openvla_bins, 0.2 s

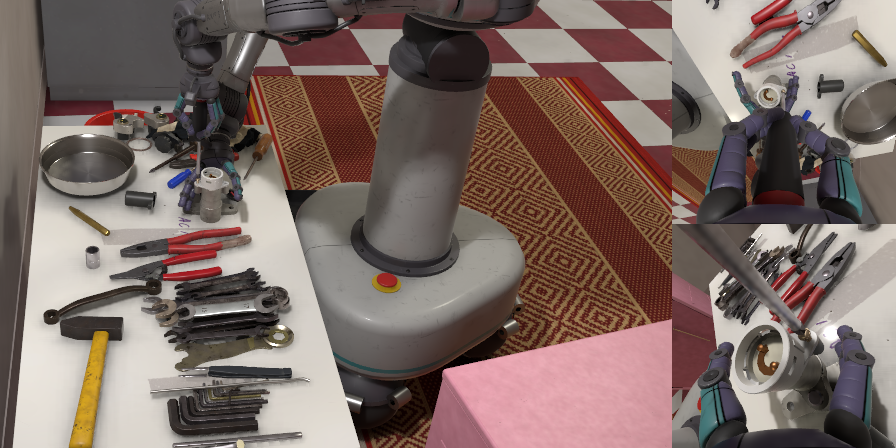R -193 -39 1386, -5 91 -42, -91 13 40, 83, tips 0 -49 96, 8 48 97, -8 48 97. L -204 -138 1327, -11 82 56, -98 -19 7, 7, tips 0 10 95, 8 -5 94, -8 -12 96. Camera 838, 11 -81 -58

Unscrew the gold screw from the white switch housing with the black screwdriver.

128 128 128 128 128 128 255 128 128 128 128 128 128 128 128 128 129 128 128 132 97 106 0 128 128 128 128 128 128 128 128 128
